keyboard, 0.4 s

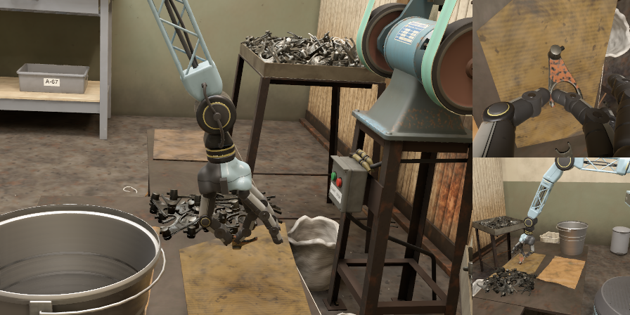R 37 557 1154, 21 98 0, 98 -21 2, 0, tips 0 -14 174, 30 94 177, 0 9 177, -30 94 177. Camera 1071, 2 31 95, 100 -8 0

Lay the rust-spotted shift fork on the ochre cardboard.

> d9 f46 s21
